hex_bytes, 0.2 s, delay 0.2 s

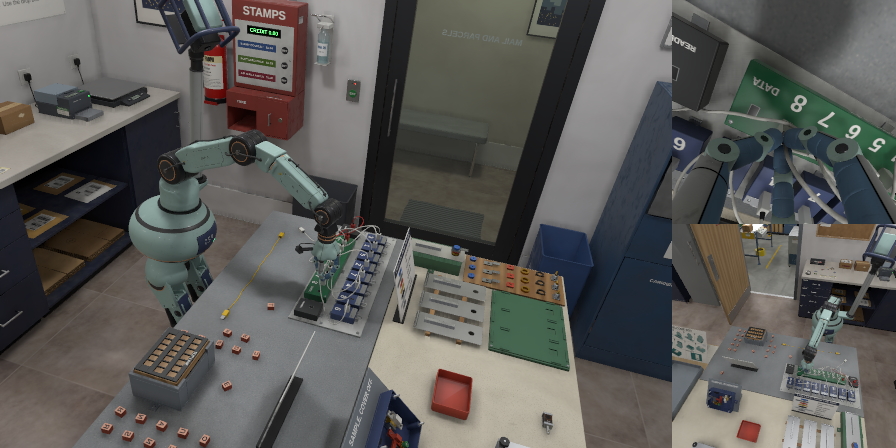R 42 1068 1378, 1 100 -1, 32 0 95, 3, tips 0 -10 147, 8 3 146, -9 4 146. Base. Camera 2023, 4 53 85, 100 -8 0

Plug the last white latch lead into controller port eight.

8007FE832800800800F6B80080080080281280680380C812800800800
